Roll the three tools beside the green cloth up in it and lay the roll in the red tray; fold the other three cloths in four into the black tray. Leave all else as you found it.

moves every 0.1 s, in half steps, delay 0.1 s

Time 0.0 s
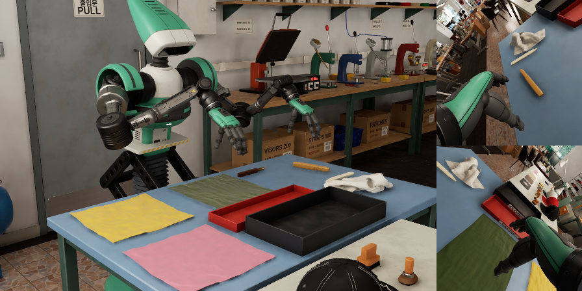C514 R510601656500600499575500434096t515488623i521606624m504606625r487607622l472604602e419581636 L584608745499600501425499566096t515512623i521394624m504394625r487393622l472396602e527603822

hold
Lm500502500
Li498500500m500519499r500511501l500502501
Li496500500m500544485r500542494l502524507
Li495500500m502555462r502563467l506554496
Lm502541456r503551448l507561468
Li498500500m502518469l505539455
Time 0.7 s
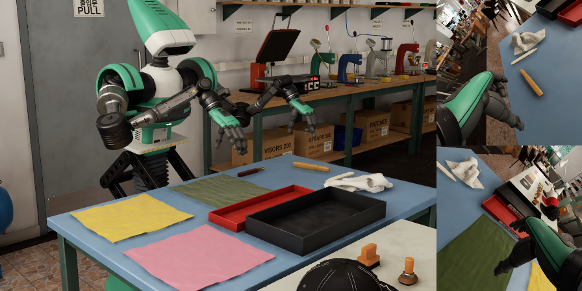C514 R510601656500600499575500434096t515488623i521606624m504606625r487607622l472604602e419581636 L584608745499600501425499566073t515512623i516395624m505452591r489457591l477450598e527603822

Ll501511465
Lm500501494l500499484
Li500501500m500500495r500499495l500499494
R497500497t500506501i500494501m500494500r500494500l500496502 L502500495t500494501i500506501l501500497
R490500493t500511501i500489501m500488500r500488500l500491504 L507500486t500489501i500511501
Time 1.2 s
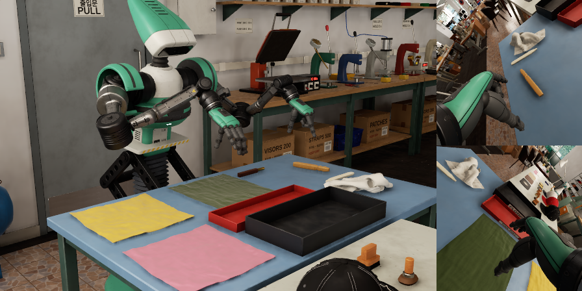C514 R509601656500600499575500434096t515489623i521604625m504605625r487605622l472603603e419581636 L584608745499600501425499566069t515511623i516397624m506457574r490460567l479461561e528603822

R481500487500498500500t500511501i500488501m500488500r500488500 L512498477500502500500t500488501i500514498
R476500480t500512500i500488500m500488500r500488500 L516498467500504500500t500489499i499514492
R470500476500496500500t500512500i500489500m500488500r500488500l501494503 L523500457500506500500t500489494i500514485
R461500471500496500500t500512500i500489500m500488500r500488500l501490503 L528502449t500487485i501512485
R455502467500496500500t500513500i500489500m500488500r500488500l501485502 L530504443497504499500t500489484i501510491
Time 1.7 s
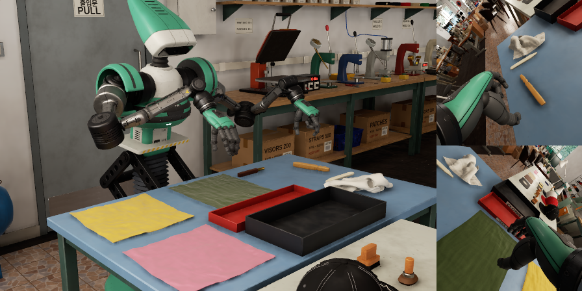C514 R503601651500600499577500436061t515509624i521584626m504585625r488585622l473591608e409580634 L590609736499600501427498569036t516490618i516422611m506457574r490460566l479461560e534601815

R453502462500494500500t500501500i500498500m500496500r500495500l500490501 L530504439497506499500t501491488i501503497
R450502461t500509499i500496499m500498499r500495500l500493500 L532504438499506498500t500496495i500504500
R450500461500496500500t500501500i500497500m500497500l500498500 L532504438499506498500t500497498i500503500
R451502463500494500500t500503500i500495500m500495500r500496500l500496500 L531508441t500498500i500501500
R451502463502494499500t500502500 L530510443497504499500t501494499i501505498m500500499r500500498l500499499
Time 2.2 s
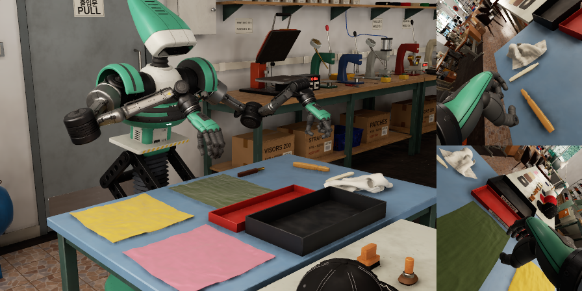C514 R490602641500600499579499439045t515516624i521576625m504577625r488576622l473578609e390575635 L598610720499600501431499572024t516481606i517428608m506457574r490460566l479461560e540599800

R450502461502494499500t501514498i500494499m500498499 L529510446497504499500t500498500i500501500m500500501r500500499
R448502462t500502500i500499500m500499500 L528510449499504498500t500499499i500503499m501500500
R448502462501496502500t500507499i500495499m500497499 L526512449499504498500t501495498i501506498m500500498r500500498l500500498
R450500461500494500500t499495501i500502501m500500501 L526514449499504498500t501499500i500499500m500499500r500500501l500501501
R452502460500494500500 L525522452m500500501
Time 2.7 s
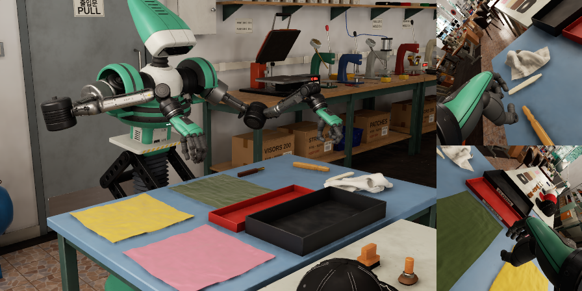C514 R477602631500600500582500443033t515524624i521571625m504573625r488575622l473577609e372565641 L605613706500600500434500575016t517476605i518433606m506456573r490460565l479461558e543597787

R451502463500496500500 L526530454500502500500
R452502465500496500500i500501500 L523540457498502501500
R454500466500496500500 L521546462
R460502469500496500500 L517546469499502498500
R466502473500496500500 L513540475
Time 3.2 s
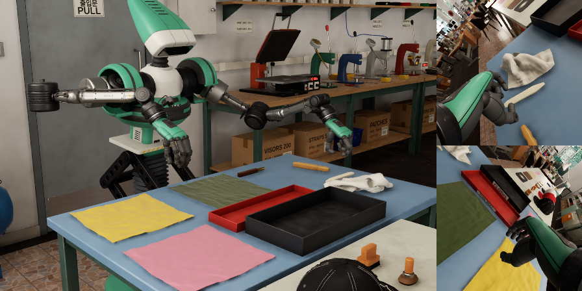C514 R465603621500600500584500446039t515520624i521574626m504574626r488575622l473577609e361553648 L611623696499600500435499576019t517477606i517429607m507456575r490460566l479461560e543596776

R473502479 L511532480
R480500485500498500500 L508526488
R488500492 L505516491
hold
hold
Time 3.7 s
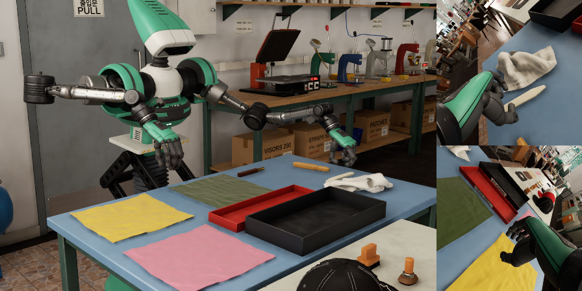C514 R461603618500600500585500448039t515520624i521574626m504574626r488575622l473577609e358549651 L612629692500600500435500576019t517477606i517429607m507456575r490460566l479461560e542596773

R500498500
hold
L500504500
L500518500
L498536501500502500500
L499544503
L500542500
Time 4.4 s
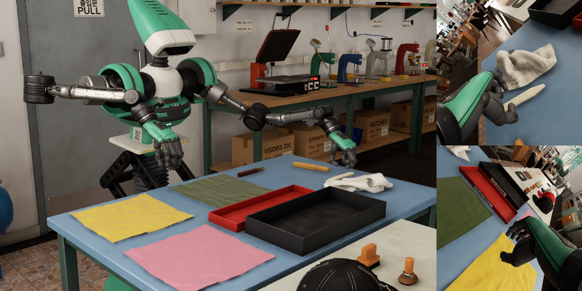C514 R461603618500600500585500448039t515520624i521574626m504574626r488575622l473577609e358549651 L612634692500600500436500577019t517477606i517429607m507456575r490460566l479461560e541597773

L500524500
hold
hold
hold
L500500500
L500502500
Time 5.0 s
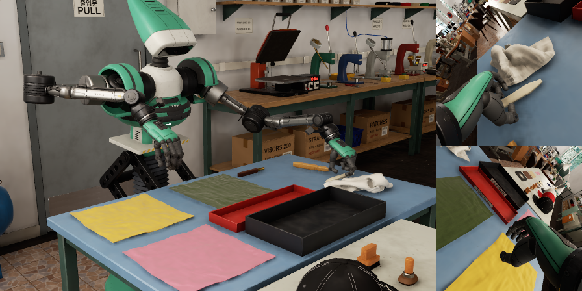C514 R461603618500600500585500448039t515520624i521574626m504574626r488575622l473577609e358549651 L612638692500600500436500577019t517477606i517429607m507456575r490460566l479461560e540598773

L500504500
L500506500
L500508500
L500508500
L500508500
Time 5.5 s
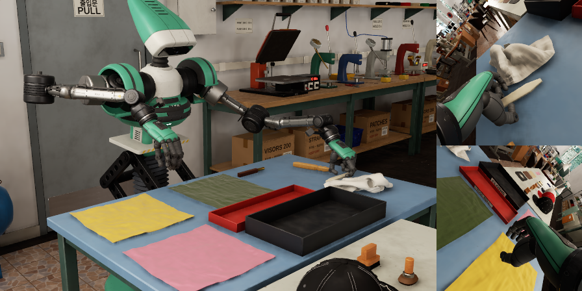C514 R461603618500600500585500448039t515520624i521574626m504574626r488575622l473577609e358549651 L612640692500600500436500577019t517477606i517429607m507456575r490460566l479461560e540599772

L500508500
L500508500
L500506500
L500506500498498501500
L501506502
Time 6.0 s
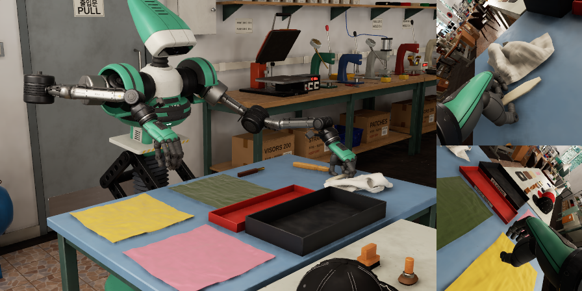C514 R461603618500600500585500448039t515520624i521574626m504574626r488575622l473577609e358549651 L613641692500600500436500577019t517477606i517429607m507456575r490460566l479461560e540599772

L500500500500500500500i500499501
Lt500501501
L500500500
hold
Li499499501
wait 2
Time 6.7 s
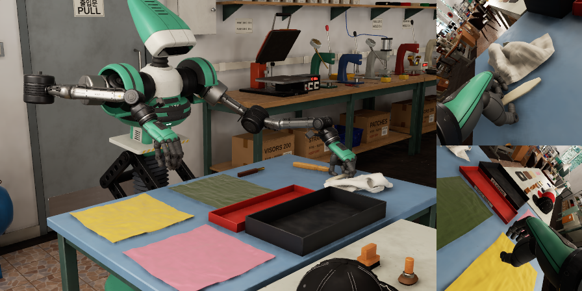C514 R461603618500600500585500448039t515520624i521574626m504574626r488575622l473577609e358549651 L612641692500600500436500577020t516478607i517429608m507456575r490460566l479461560e540599772

hold
hold
Li499499501
Lt499500500
Li499498500
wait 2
Lt501495500i500504500
hold
L500502500i501505500
Li500505500
Li500505500
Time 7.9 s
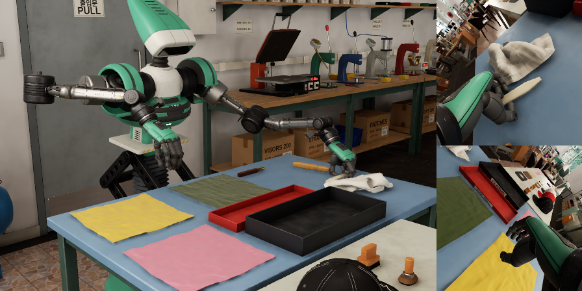C514 R461603618500600500585500448039t515520624i521574626m504574626r488575622l473577609e358549651 L612641692500600500436500577014t517474606i517432607m507456575r490460566l479461560e540599772

Lt500499500i500505500
Lt500497500i500505500
Lt500496500i500505500
Lt501500500i500500501
Lt500499499i500502499m500500499r500500499l500499499
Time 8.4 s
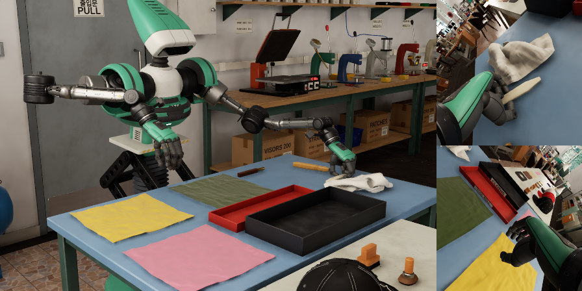C514 R461603618500600500585500448039t515520624i521574626m504574626r488575622l473577609e358549651 L612641692500600500436500577009t517471607i518438608m507456574r490460566l479461560e540599772

Lt501497498i501503498m500500497r500500497l501500497
hold
Lt500497499i500504499m500500497r500500497l501500497
Li500504499m500500497r500500497l500500497
L500502500m500500497r500500497
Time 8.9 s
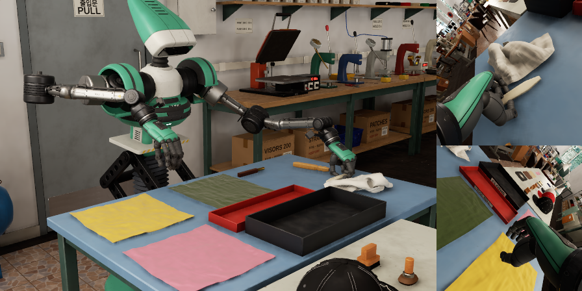C514 R461603618500600500585500448039t515520624i521574626m504574626r488575622l473577609e358549651 L612641692500600500436500577008t518470606i518438607m507456571r490460563l479461556e540599772

Lm500500497r500500497l500500498
hold
Lm500500497r500499498l500499498
hold
hold
L500494500m500499498r499499499l500499499
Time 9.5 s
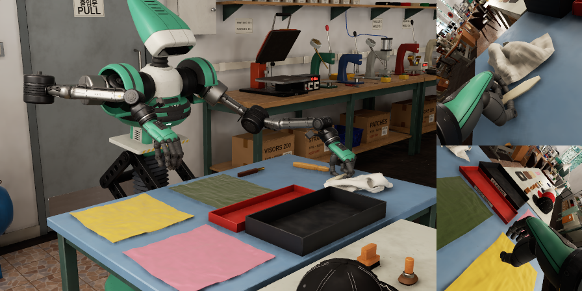C514 R461603618500600500585500448039t515520624i521574626m504574626r488575622l473577609e358549651 L612641692500600500436500577008t518470606i518438607m507456566r491459559l479460553e540599772

L500486500
L502480499
L501478502
L499478503
L500480500
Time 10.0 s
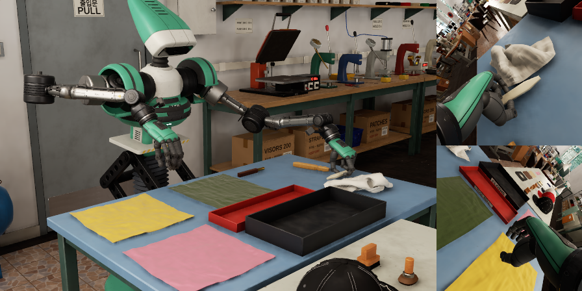C514 R461603618500600500585500448039t515520624i521574626m504574626r488575622l473577609e358549651 L612637692500600500436500577008t518470606i518438608m507455564r490458558l478459552e540598773

L499480498
L499482498
L500486500
hold
hold
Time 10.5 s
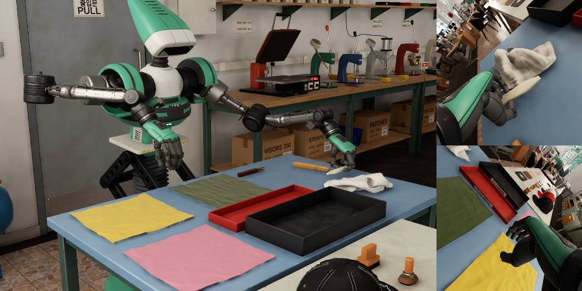C514 R461603618500600500585500448039t515520624i521574626m504574626r488575622l473577609e358549651 L612634692500600500436500577008t518470606i518438608m507455564r490458558l478459552e541597773

hold
L491496500
L479492498
L470486496
L462484493
L452478491
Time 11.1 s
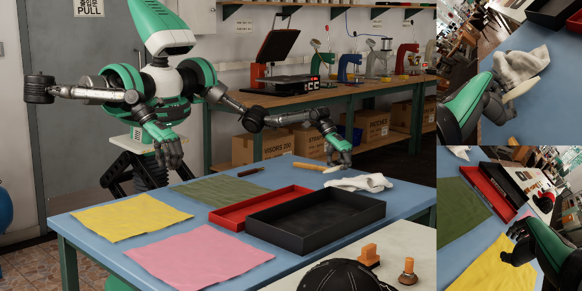C514 R461603618500600500585500448039t515520624i521574626m504574626r488575622l473577609e358549651 L607631691500600499436501577008t518470606i518438608m507455564r490458558l478459552e540600775

L443478490
L433474488
L424476487
L417478484
L413482481
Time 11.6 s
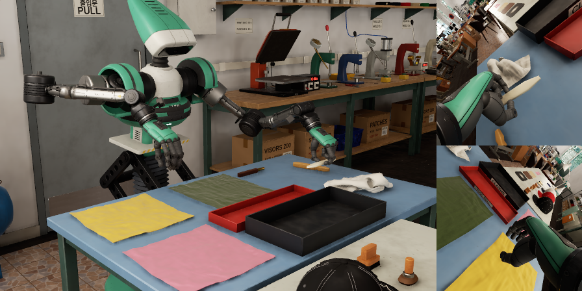C514 R461603618500600500585500448039t515520624i521574626m504574626r488575622l473577609e358549651 L589625688501600499436501576008t518470606i518438608m507455564r490458558l478459552e537605778

L411490480
L411496480
L410500479
L409502477
L408502475
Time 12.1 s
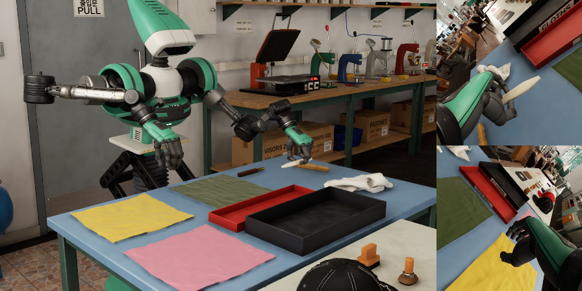C514 R461603618500600500585500448039t515520624i521574626m504574626r488575622l473577609e358549651 L566624682501600499435501576008t518470606i518438608m507455564r490458558l478459552e531610777

L407504473
L407502473501500502500
L407504473
L408504475
L409506477e478510475
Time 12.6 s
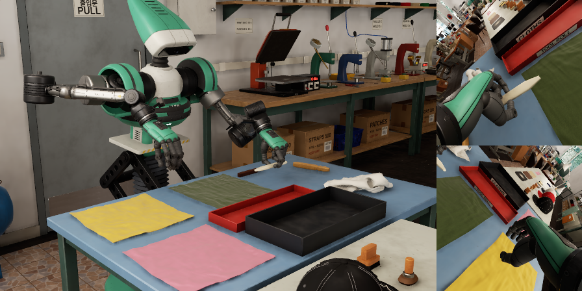C514 R461603618500600500585500448039t515520624i521574626m504574626r488575622l473577609e358549651 L542625675500600499435501576008t518470606i518438608m507455564r490458558l478459552e525615771

L409506477
L410506479501502502500
L411506480t498499499i501505497r500499499e489500474
L414508483e507486477
L421510489e509484481
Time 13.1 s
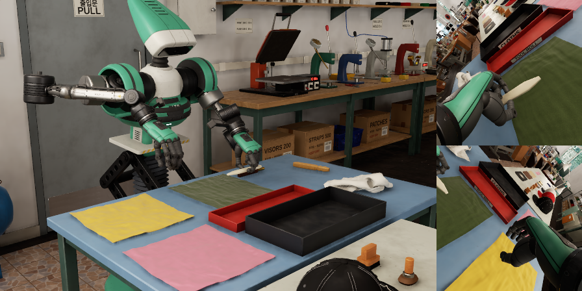C514 R461603618500600500585500448039t515520624i521574626m504574626r488575622l473577609e358549651 L519627670500600500436500577008t517470606i518438607m507455564r490458557l478459552e521615765

L425514494e492496482
L433522497e479508487
L443530499501498502500e474514492
L454532500
L461530502
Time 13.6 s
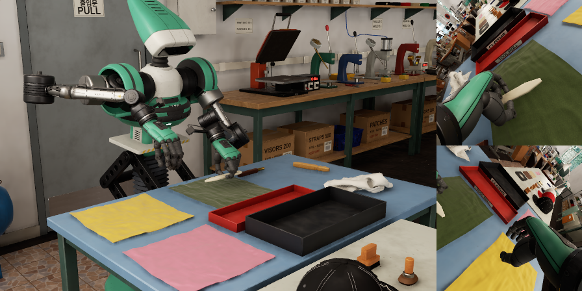C514 R461603618500600500585500448039t515520624i521574626m504574626r488575622l473577609e358549651 L503633669500600500435500576009t516470606i518438607m507455564r490458557l478459552e517617762

L470524500
L478518501
hold
L496502502
hold
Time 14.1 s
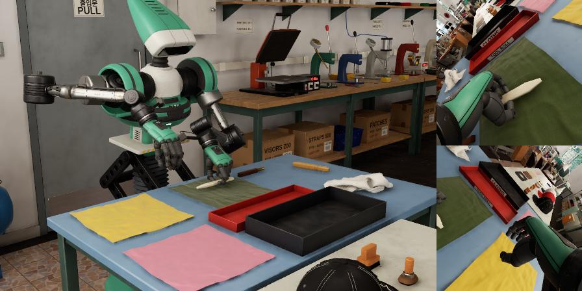C514 R461603618500600500585500448039t515520624i521574626m504574626r488575622l473577609e358549651 L498637669499600500435500576009t516470606i518438607m507455564r490458557l478459552e515618762

hold
Lt501498499i501505499
L500502500
L502508499
L502510499
L500510500501498497500
L500510500
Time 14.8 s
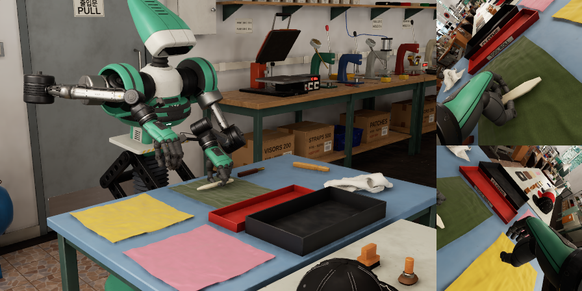C514 R461603618500600500585500448039t515520624i521574626m504574626r488575622l473577609e358549651 L498639669500600500435500576008t517470607i518438608m507455564r490458557l478459552e514618763

L500510500500500500500
L500510500
L500510500500500500500
Lt501496498
L500498500
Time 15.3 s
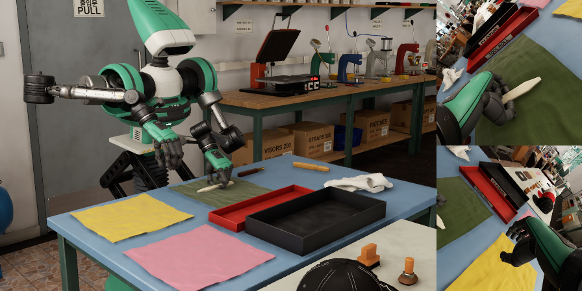C514 R461603618500600499585500448039t515520624i521574626m504574626r488575622l473577609e358549651 L498641669500600500435500576008t517470607i518438608m507455564r490458557l478459552e514619763

L500498500
hold
hold
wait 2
Lt500497498m500500501r500500501
L501498502t500498499i500502499m500501504r500500502l500500502
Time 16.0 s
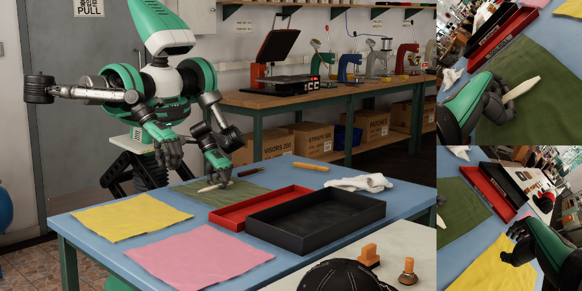C514 R461603618500600500585500448039t515520624i521574626m504574626r488575622l473577609e358549651 L498641669500600500435500576008t518470607i518438608m507455564r490458557l478459552e514619763

Lt499505500i499494500m500502508r500502506l500501503
Lt499507500i499492499m500501508r500501504l501502507
Lt499507501i499492499m500500506
Lt499503500i499496500r500500502
Li500499500r500500502
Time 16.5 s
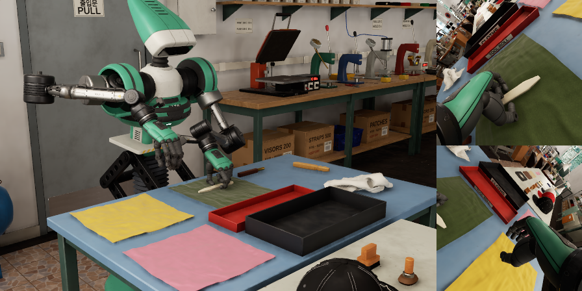C514 R461603618500600500585500448039t515520624i521574626m504574626r488575622l473577609e358549651 L499641669500600500435500576019t517477607i517429608m507457574r490459563l479461559e514619763

Lt500502499i500498500r500500502
Lr500500502
Lt500502500
Li500499500
Lt500501500r500501501
L500498500
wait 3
L498484501
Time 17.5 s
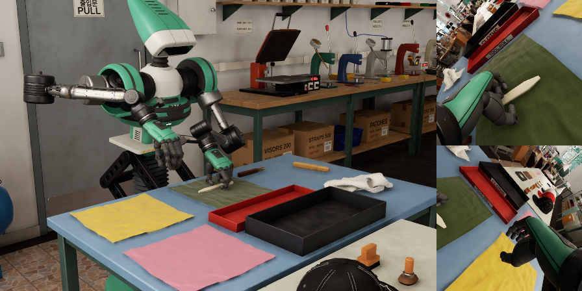C514 R461603618500600500585500448039t515520624i521574626m504574626r488575622l473577609e358549651 L499640669500600500435500576023t517480606i517427608m507457574r490460566l479461559e514619763

L498470501
L502458504
L507456510
L518456527
L529462540
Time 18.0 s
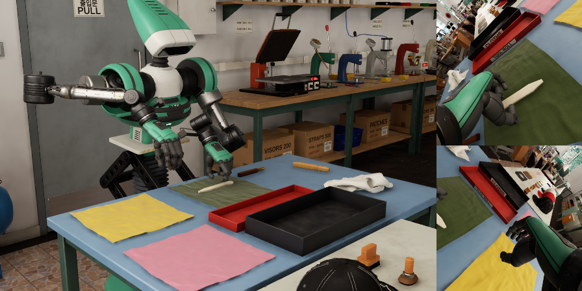C514 R461603618500600500585500448039t515520624i521574626m504574626r488575622l473577609e358549651 L499632670500600500435500576023t517480606i517427608m507457574r490460566l479461559e516617762

L530474544
L525484537
L516494521
L506498508
hold
